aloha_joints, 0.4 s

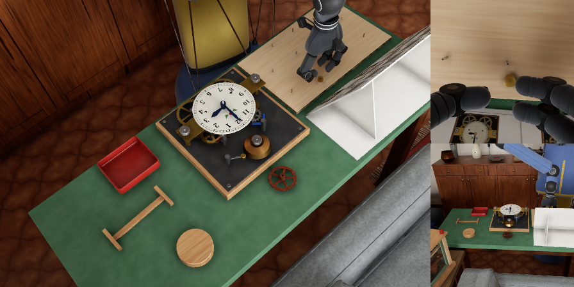R joints 120 15 -117 113 -62 20 78, 657 39 882, -1 0 -100, -30 95 0, 24, tips 0 -24 158, 15 22 160, -15 22 160. Torso joints 550. Camera 1396 -489 1929, -52 13 -84, 39 91 -10
[2.088, 0.260, -2.043, 1.965, -1.081, 0.343, 1.361, 0.15, 0.000, -0.024, 0.158, 0.015, 0.022, 0.160, -0.015, 0.022, 0.160, 0.550]

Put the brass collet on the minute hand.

[2.083, 0.253, -2.036, 1.963, -1.079, 0.338, 1.368, 0.16, 0.000, -0.024, 0.158, 0.015, 0.022, 0.160, -0.015, 0.022, 0.160, 0.550]
